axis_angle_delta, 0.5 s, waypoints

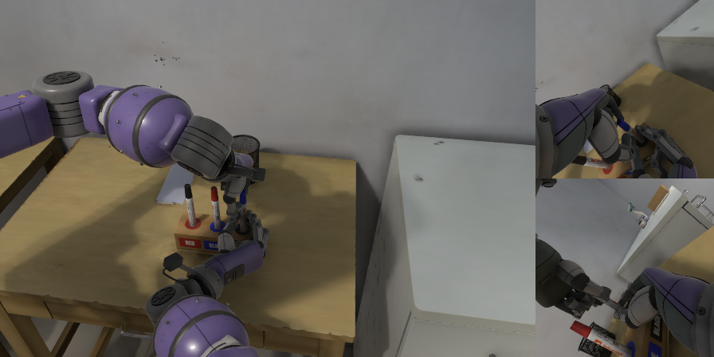R 580 91 834, 55 84 1, 84 -55 -4, 6, tips 20 36 124, 22 57 126, 4 57 125, -10 42 56. L 579 100 867, 0 0 -100, -74 -67 0, 14, tips 17 -27 106, 17 -67 108, 6 -43 75, -10 -40 66. Base. Camera 280 -438 1428, 43 64 -63, 83 -56 0

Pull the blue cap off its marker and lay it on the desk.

right position: -0.1 0.1 -0.9; rotation: 0.17 0.98 0.09 1.0; gripper: 0.0; thumb: 0.1 3.7 -2.0; index: -0.2 -2.2 -1.0; middle: 0.1 -1.7 -1.0; ring: 0.0 0.0 0.0
left position: 0.1 0.0 0.0; rotation: -0.38 0.92 0.10 0.1; gripper: 1.4; thumb: 0.0 0.1 0.0; index: -0.1 0.0 0.0; middle: 0.0 0.0 0.0; ring: 0.0 0.0 0.0
base: 0.0 0.0 0.0
